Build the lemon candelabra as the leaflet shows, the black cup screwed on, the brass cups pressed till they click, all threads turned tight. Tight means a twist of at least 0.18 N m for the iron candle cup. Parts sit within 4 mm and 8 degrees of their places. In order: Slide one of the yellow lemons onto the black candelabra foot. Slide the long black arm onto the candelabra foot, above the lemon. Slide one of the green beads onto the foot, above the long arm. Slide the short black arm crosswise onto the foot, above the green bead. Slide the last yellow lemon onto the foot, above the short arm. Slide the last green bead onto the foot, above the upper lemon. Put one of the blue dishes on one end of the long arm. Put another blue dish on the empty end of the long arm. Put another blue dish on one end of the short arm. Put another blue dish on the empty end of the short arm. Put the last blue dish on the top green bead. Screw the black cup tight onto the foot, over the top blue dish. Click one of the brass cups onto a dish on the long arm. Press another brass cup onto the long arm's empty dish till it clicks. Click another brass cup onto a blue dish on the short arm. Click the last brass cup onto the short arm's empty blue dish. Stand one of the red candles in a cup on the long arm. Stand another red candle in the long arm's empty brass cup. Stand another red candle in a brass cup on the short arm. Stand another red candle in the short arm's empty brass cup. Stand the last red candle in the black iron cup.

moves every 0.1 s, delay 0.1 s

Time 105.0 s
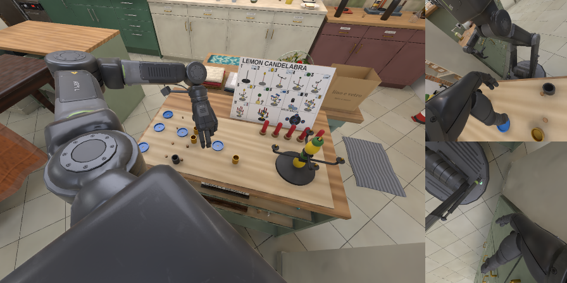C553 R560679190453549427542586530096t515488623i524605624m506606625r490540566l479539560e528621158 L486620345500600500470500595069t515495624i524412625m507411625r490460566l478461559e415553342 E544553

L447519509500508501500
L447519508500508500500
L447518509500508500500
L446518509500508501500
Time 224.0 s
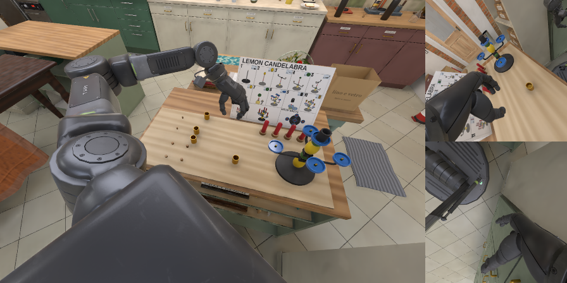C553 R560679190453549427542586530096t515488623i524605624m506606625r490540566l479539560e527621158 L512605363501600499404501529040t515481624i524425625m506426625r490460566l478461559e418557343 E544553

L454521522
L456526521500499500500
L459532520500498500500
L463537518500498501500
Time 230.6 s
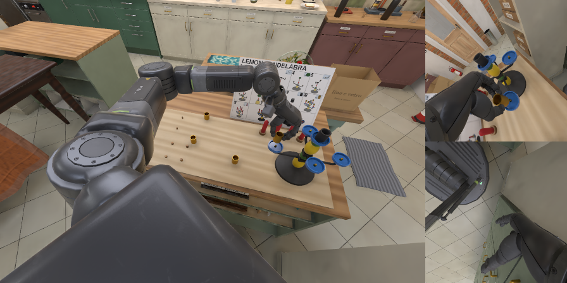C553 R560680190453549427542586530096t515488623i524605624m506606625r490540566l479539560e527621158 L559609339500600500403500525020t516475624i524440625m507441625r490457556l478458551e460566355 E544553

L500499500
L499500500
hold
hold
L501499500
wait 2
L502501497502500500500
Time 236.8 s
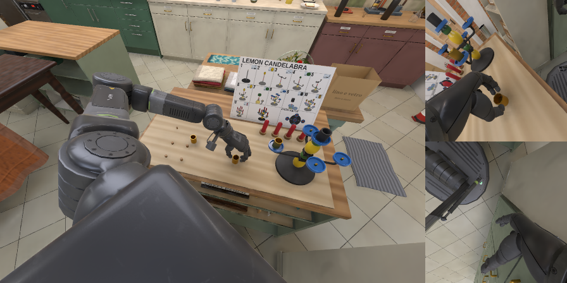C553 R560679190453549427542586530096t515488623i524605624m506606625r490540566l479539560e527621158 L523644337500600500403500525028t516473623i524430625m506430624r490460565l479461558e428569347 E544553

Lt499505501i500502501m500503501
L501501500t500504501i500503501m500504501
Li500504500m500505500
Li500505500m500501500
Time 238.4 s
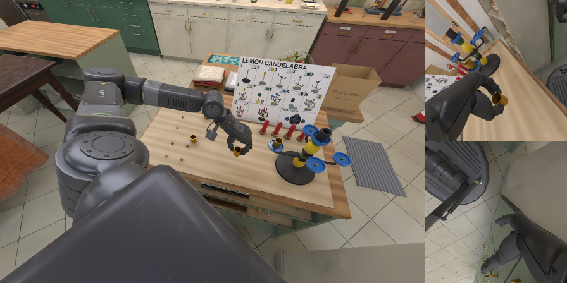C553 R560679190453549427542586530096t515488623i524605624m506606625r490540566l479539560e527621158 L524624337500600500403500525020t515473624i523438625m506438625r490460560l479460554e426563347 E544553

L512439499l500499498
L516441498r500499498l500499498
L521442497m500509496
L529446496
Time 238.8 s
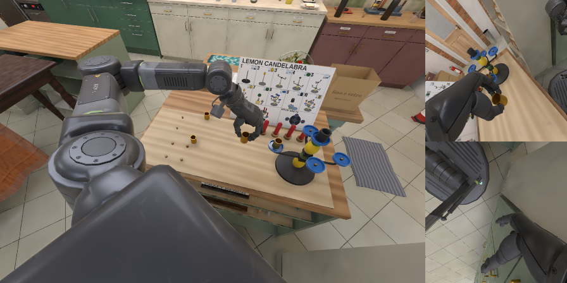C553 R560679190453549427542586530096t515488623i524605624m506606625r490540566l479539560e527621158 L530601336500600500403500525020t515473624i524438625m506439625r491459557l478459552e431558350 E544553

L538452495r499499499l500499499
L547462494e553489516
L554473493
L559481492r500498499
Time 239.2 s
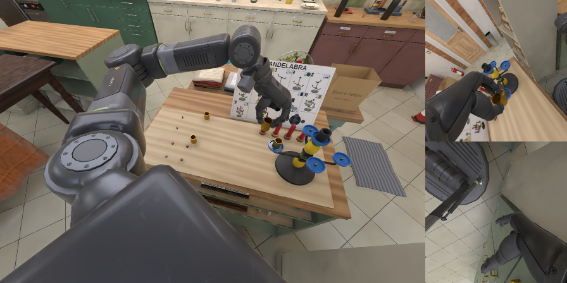C553 R560679190453549427542586530096t515488623i524605624m506606625r490540566l479539560e527621158 L544586334500600500403500525020t515473624i524438625m506439625r490458556l478458551e444556355 E544553

L561485492
L561486492
L560486492
L560487492
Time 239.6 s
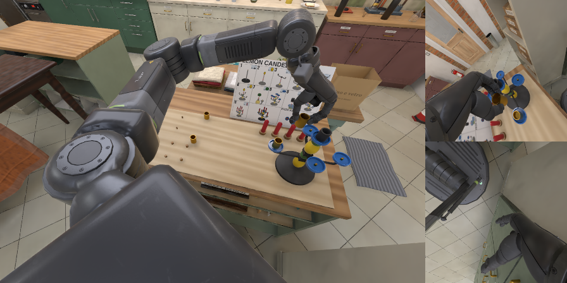C553 R560679190453549427542586530096t515488623i524605624m506606625r490540566l479539560e527621158 L567579331499600499403499525020t515473624i524438625m506439625r490457556l478458551e469552357 E544553

L560486492501500499500
L560490492e556489481
L559496493e554491477
Re500499500 L556509494e549497475
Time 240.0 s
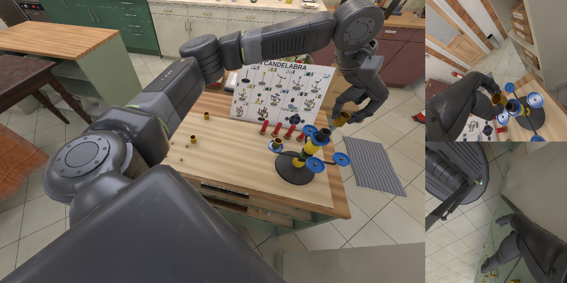C553 R560680190453549426542586530096t515488623i524605624m506606625r490540566l479539560e527621158 L594576327499600500403499525020t515473624i524438625m506439625r490457556l478458551e498549349 E544553

L551526494e541507476
L540542496
L527550498
L516554500
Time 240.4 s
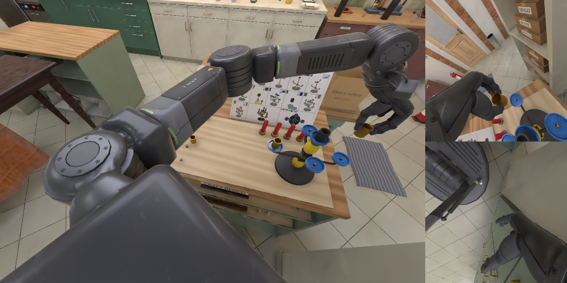C553 R560679190453549427542586530096t515488623i524605624m506606625r490540566l479539560e526621158 L611589325499600500403499525020t515473624i524438625m506439625r490457556l478458551e512553340 E544553

L510554501
L506542501
L503529501
L502516500
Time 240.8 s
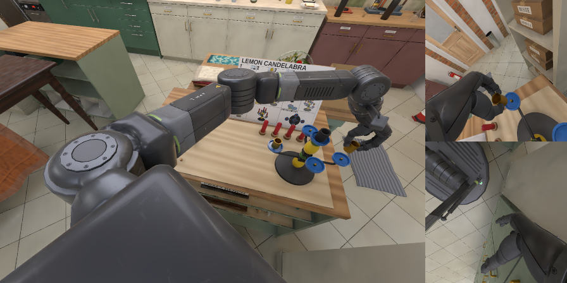C553 R560679190453549427542586530096t515488623i524605624m506606625r490540566l479539560e527621158 L614605324500600500403500525020t515473624i524438625m506439625r490457556l478458551e514561337 E544553

L501508501
L501503501
hold
hold
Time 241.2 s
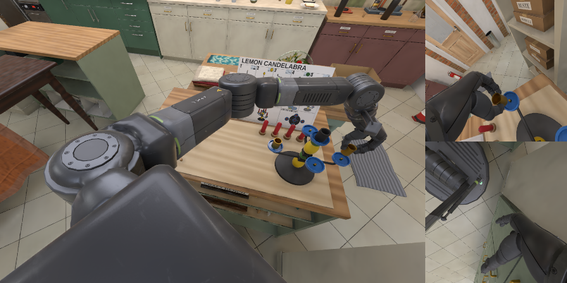C553 R560679190453549427542586530096t515488623i524605624m506606625r490540566l479539560e527621158 L615609325500600500403500525020t515473624i524438625m506439625r490457556l478458551e514564336 E544553

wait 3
L498498501
hold
L498498501
hold
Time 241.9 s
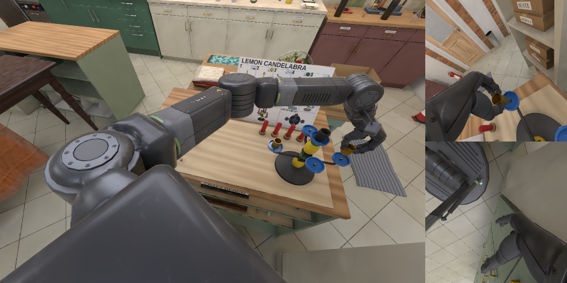C553 R560679190453549427542586530096t515488623i524605624m506606625r490540566l479539560e527621158 L614609325500600500403500525020t515473624i524438625m506439625r490457556l478458551e514564337 E544553

hold
hold
L499501497
L499504494
L498506493
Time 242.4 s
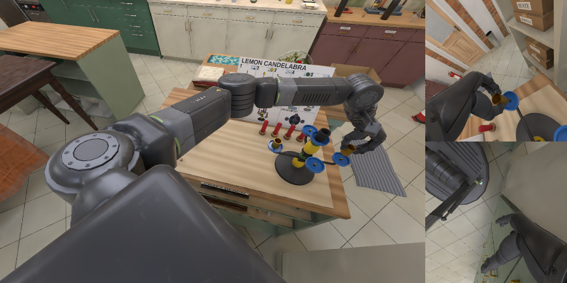C553 R560679190453549427542586530096t515488623i524605624m506606625r490540566l479539560e527621158 L614610324500600501403500525020t515473624i524438625m506439625r490457556l478458551e514565337 E544553

L499506494500500501500e501499499
L499507497
L499507499i498510497m500510495
L499510501
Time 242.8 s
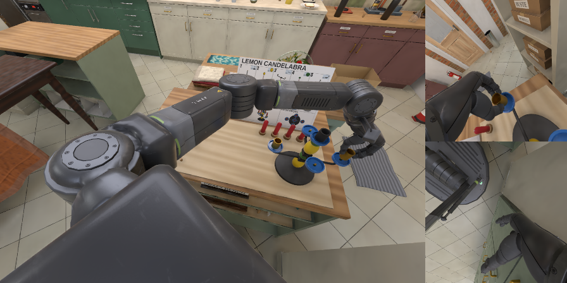C553 R560680190453549427542586530096t515488623i524605624m506606625r490540566l479539560e527621158 L614612322499600501403499525020t515473624i524438625m506439625r490457556l478458551e514565336 E544553

L499509501
L499506501
L499503501
hold
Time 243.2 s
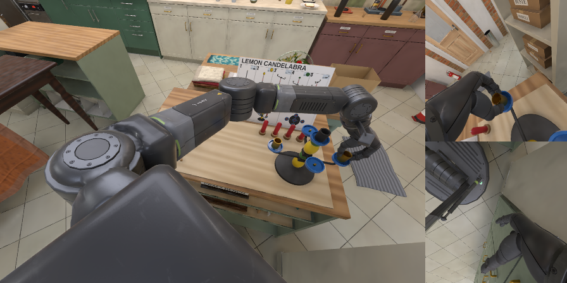C553 R560680190453549427542586530096t515488623i524605624m506606625r490540566l479539560e526621158 L614616322499600501403499525020t515473624i523438625m506438624r490457556l478458551e514567336 E544553

hold
L499503500t502476492i498512496m499512495
L499507500t503468487i498516494m499516492
L498510501t503467487
L499512501t504465486i497518494m499518492
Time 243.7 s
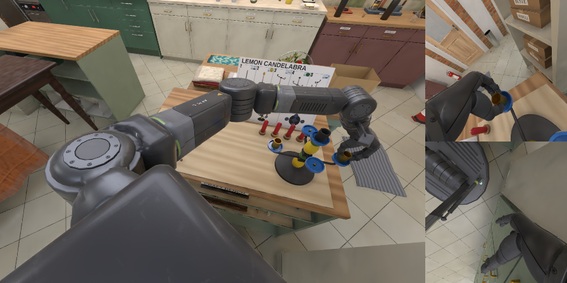C553 R560680190453549427542586530096t515488623i524605624m506606625r490540566l479539560e527621158 L614616322500600501403500525019t515473624i524438625m506439624r490457556l478458551e515567336 E544553

hold
L499511501m500518492
Li498517493m502516492
hold
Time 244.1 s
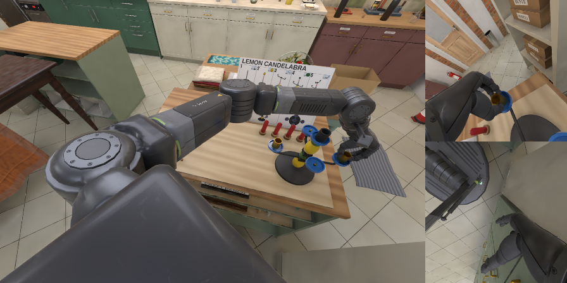C553 R560680190453549427542586530096t515488623i524605624m506606625r490540566l479539560e527621158 L615617322500600501403500525018t514473624i523439625m504440624r490457556l478458551e515568336 E544553

hold
L498505500t501481494i498509497m499509496
L498499500t499500500i499500500m499500500
L498496500t499501500i499499500m499499500
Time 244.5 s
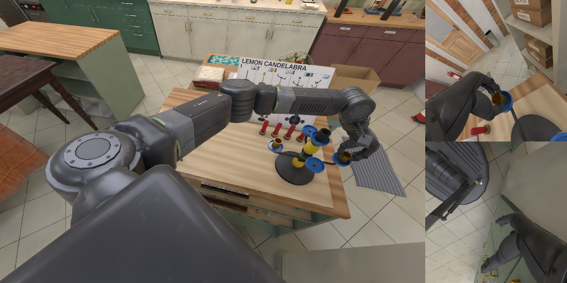C553 R560680190453549427542586530096t515488623i524605624m506606625r490540566l479539560e527621158 L615616322500600501403500525019t515473624i524439625m506439624r490457556l478458551e515567336 E544553

L498493501t500502500i499498500m500499500
L498486501t500501500i499498500m500499500
L499476501t500502500i499498500m500498500
L498462501t500507500i500491500m500491500r500502504l500501503
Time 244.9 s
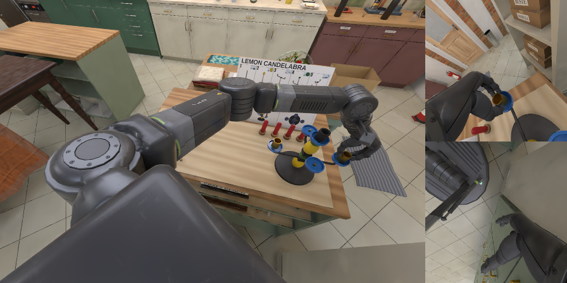C553 R560680190453549427542586530096t515488623i524605624m506606625r490540566l479539560e526621158 L614613322499600501403499525025t515475624i523435626m505436625r490457556l478458551e514565336 E544553

L497451502500499500500t500506500i500489500m501489500r500501503e500473505
L493444504i501492500r500502507l501502506e495467508
L488442508500498500500t501501500m501496500r500501504l500501504
L477449515500498500500r500500504l500500503
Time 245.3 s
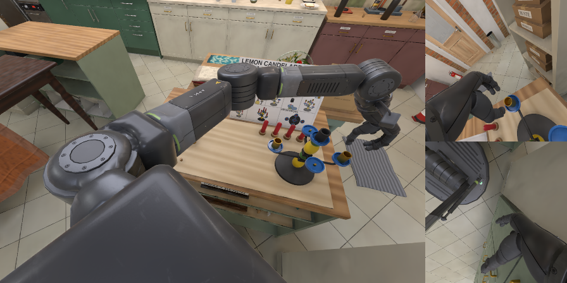C553 R560680190453549427542586530096t515488623i524605624m506606625r490540566l479539560e527621158 L613597323499600501403499524040t514481624i523425626m506427625r490458559l478459554e514557338 E544553

L467461522500497500500r500500502l500500502
L457485529500497500500r500500502
L453505532499497500500
L451520533499497500500r500500502l501500501
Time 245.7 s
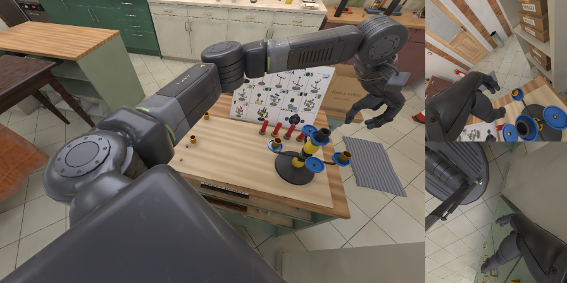C553 R560679190453549427542586530096t515488623i524605624m506606625r490540566l479539560e527621158 L599582332500600501402500520041t515481624i524425625m506426625r490459564l478460558e498552349 E544553

L453524532499497500500r500501501e451514519
L454526531500497501500r500501501
L454526531500498501500r500501501l500501501
L454526530500498500500
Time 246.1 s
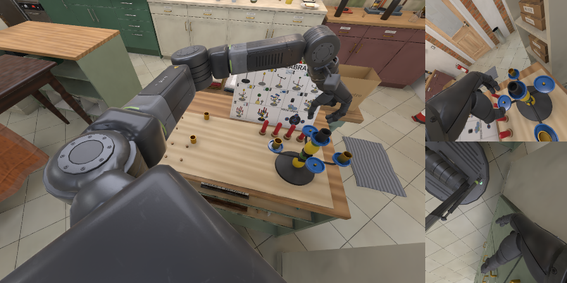C553 R560679190453549427542586530096t515488623i524605624m506606625r490540566l479539560e527621158 L580592344500600501401500515041t515481624i524425625m506426625r490460565l479460559e479558355 E544553

L454525531500497500500
L454525531500497500500
L454525531499497501500e453508499
L454525531499497501500e455504497
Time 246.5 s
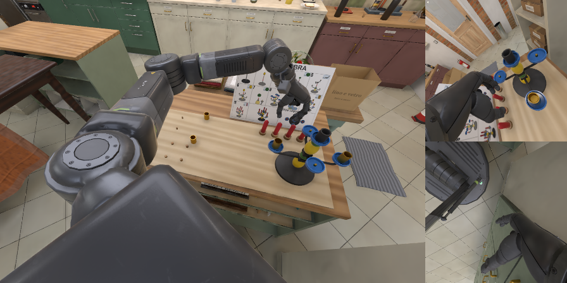C553 R560679190453549427542586530096t515488623i524605624m506606625r490540566l479539560e527621158 L564601355500600501401500512041t515481624i524425625m506426625r490460566l479461560e464562356 E544553

L455525531
L455526531500498500500
L455526530500497500500
L454525531500497500500
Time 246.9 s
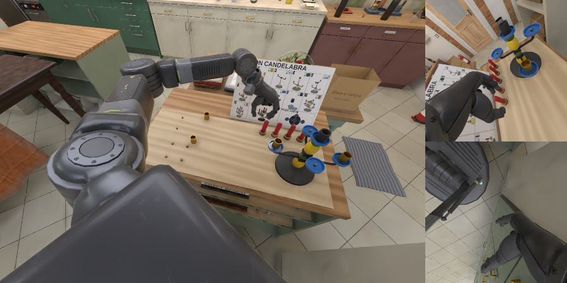C553 R560680190453549427542586530096t515488623i524605624m506606625r490540566l479539560e527621158 L546611368500600500400500509041t515481624i524425625m506426625r490460566l479461560e447564354 E544553

L455525531500497500500
L454525531500497500500
L455524531500497500500
L454522531500497501500e479497492
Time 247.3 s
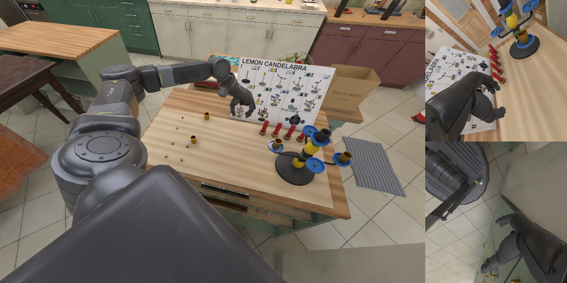C553 R560680190453549427542586530096t515488623i524605624m506606625r490540566l479539560e527621158 L528621380500600500400500505041t515481624i524425625m506426625r490460566l479461560e435566350 E544553

L453521532500497501500
L453520532500497500500
L454519531500498500500
L457516529
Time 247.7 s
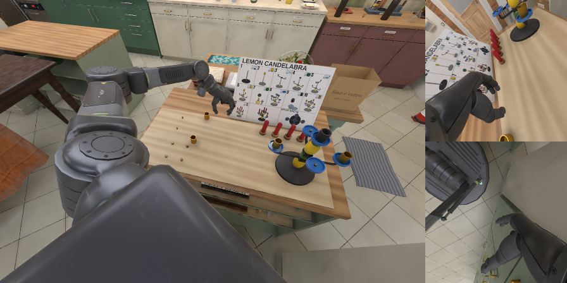C553 R560679190453549427542586530096t515488623i524605624m506606625r490540566l479539560e527621158 L509630393500600500400500501041t515481624i524425625m506426625r490460566l479461560e427565347 E544553

L463512526500499501500
L473509519
L484505512
L493504506
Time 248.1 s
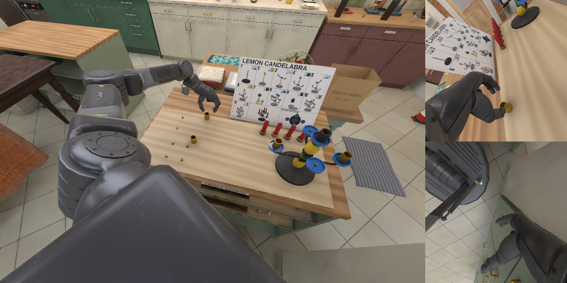C553 R561679190453549427542586530096t515488623i524605624m506606625r490540566l479539560e528621158 L493635403500600500400500499041t515481624i524425625m506426625r490460566l479461560e426567346 E544553

L499503503
L502502501501500500500
L502500500
hold
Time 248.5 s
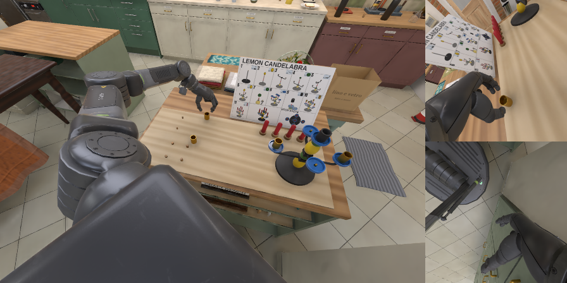C553 R561679190453549427542586530096t515488623i524605624m506606625r490540566l479539560e527621158 L491637405500600500400500499041t515481624i524425625m506426625r490460566l479461560e426568346 E544553

hold
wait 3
L503499500
hold
hold
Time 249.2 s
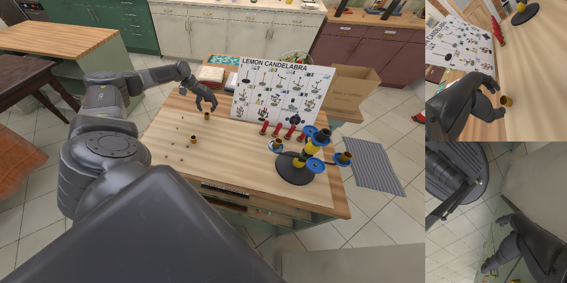C553 R561679190453549427542586530096t515488623i524605624m506606625r490540566l479539560e528621158 L491637405500600500400500499041t515481624i524425625m506426625r490460566l479461560e426567346 E544553

L502500499
hold
hold
L501505500t500499500i500501500
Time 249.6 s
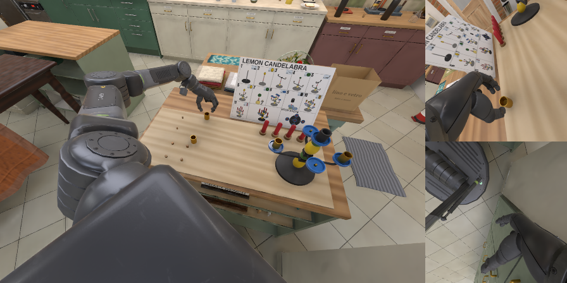C553 R561679190453549427542586530096t515488623i524605624m506606625r490540566l479539560e528621158 L492637404500600500400500499041t515481624i524425625m506426625r490460566l479461560e426568346 E544553

L501511500t500494499i499504499m500502499r500500499l500500499
L501517500t500498500i500503500m500502500r500499500l501500500
L501519500t500496500i500502500r500500499
L501516500t500490498i500505499m500505499r500500498l500499498
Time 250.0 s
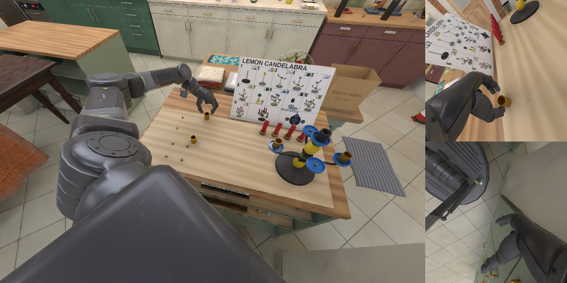C553 R560679190453549427542586530096t515488623i524605624m506606625r490540566l479539560e528621158 L492642404500600500400500499035t515478624i524428625m506427625r490460566l479461559e428570346 E544553

L501510500t500497500i500504500m500503500r500500501l500500501
L502504500t500498500i500504500m500504500r500500501l500500501
L502501500t500505501i500502501m500503501
Li500504501m500504501
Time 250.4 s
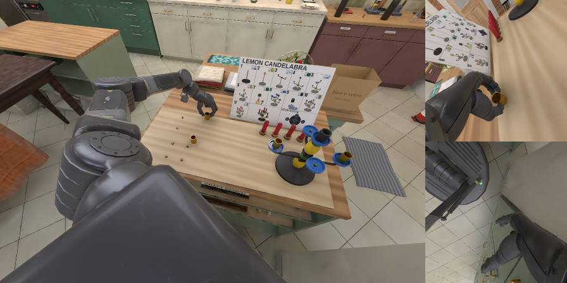C553 R561679190453549427542586530096t515488623i524605624m506606625r490540566l479539560e528621158 L492646404500600500400500499027t515473624i524432625m506431625r490460566l479461559e429572346 E544553

Li500504500m500504500
Li500506499m500505500
Li500500499m500505500
Li500499500m500505500
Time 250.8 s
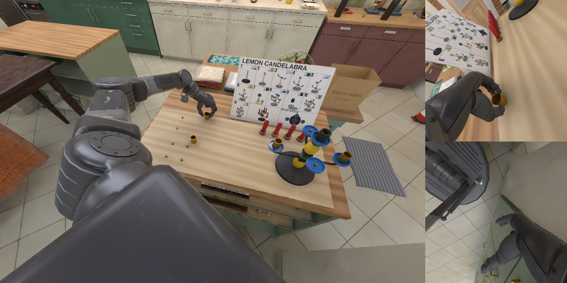C553 R560679190453549427542586530096t515488623i524605624m506606625r490540566l479539560e527621158 L492646404500600500400500499026t515477624i524436625m506436625r490460566l479461560e429572346 E544553

Lm500505500
L501498500t500493499i499504499m500503498r500500499l500500499
L501496500t501486497i499507498m500504497r500500497l500500497
L502490500t500488498i499505499m500502498l501500497e498492501
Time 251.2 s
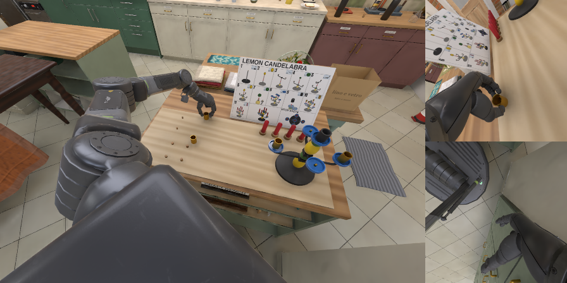C553 R560679190453549427542586530096t515488623i524605624m506606625r490540566l479539560e527621158 L492645404500600500400500499023t516477624i523437625m506439625r490460566l479461559e429572346 E544553

L505482498t500489498i500504499m500505498r500500497
L513473493t500488498i499506499m499507498r500500497l501499497
L523468487t500486497i499508498m499509497
L534466482499500500500t501484495i499508497m499509496r500500497
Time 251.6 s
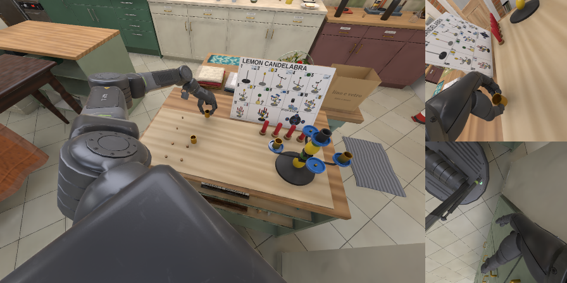C553 R561679190453549427542586530096t515488623i524605624m506606625r490540566l479539560e528621158 L495638403500600500400500499021t516474624i524438625m506438625r490460562l479460556e427567346 E544553

L541469478t501481495i499509497m500510496r500500497l500500498
L545473476t501479493i499510496m500510495l500500498
L547476475i498509497r500499497l500500498
L549478475l500499498
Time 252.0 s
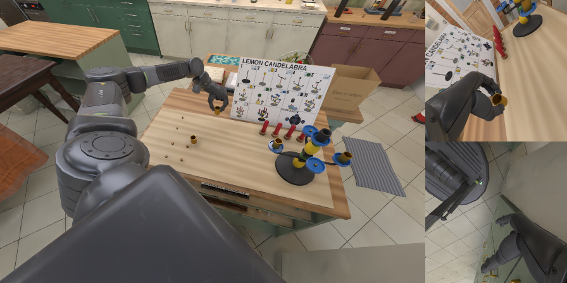C553 R561679190453549427542586530096t515488623i524605624m506606625r490540566l479539560e527621158 L510626394500600500400500499020t516474624i524439625m506439625r491460559l479460553e429565348 E544553

L549478474e520497509
L548478474r499499499e522497509
L548478474e524496509
L547479475
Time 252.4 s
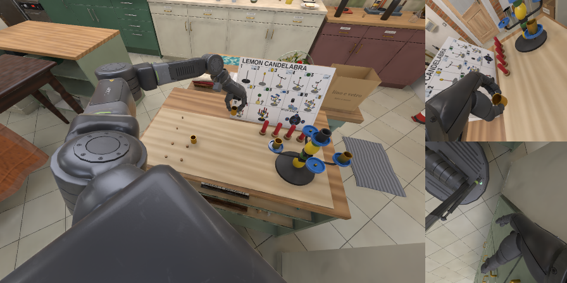C553 R560679190453549427542586530096t515488623i524605624m506606625r490540566l479539560e527621158 L527619385500600500400500499020t516474624i523439625m506439625r490459557l479459552e435564351 E544553

L548478474t501480494i499510497r500499499l500499499
L548477474
L548478474
L548478474
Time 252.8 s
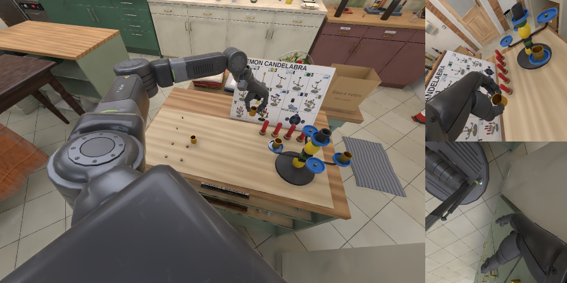C553 R560679190453549427542586530096t515488623i524605624m506606625r490540566l479539560e527621158 L547609374500600500400500499020t516474624i524439625m506439625r490458556l478458551e451563355 E544553

L547479474
L548479474e543490503
L548482474
L549485474
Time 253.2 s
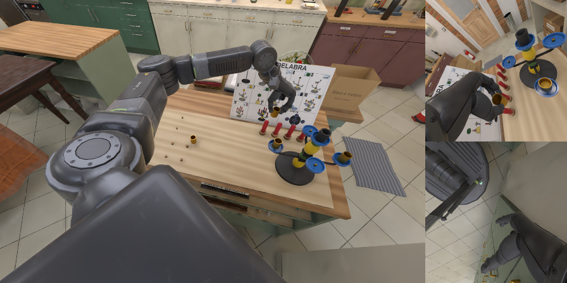C553 R560679190453549427542586530096t515488623i524605624m506606625r490540566l479539560e527621158 L566601363500600499400500499020t516474624i524439625m506439625r490458556l478458551e468560356 E544553

L548490473
L545494475
L539498478
L529500485
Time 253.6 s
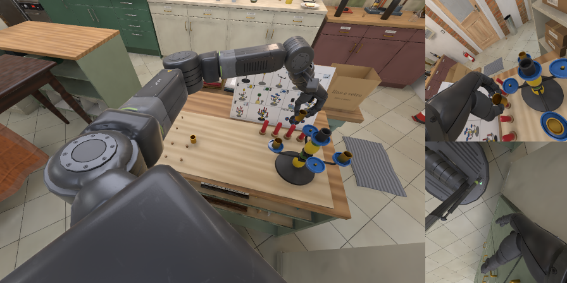C553 R560679190453549427542586530096t515488623i524605624m506606625r490540566l479539560e527621158 L584598353500600499400500499020t516474624i524439625m506439625r490458556l478458551e485559353 E544553

L519502490
L509502496
L503502499
hold
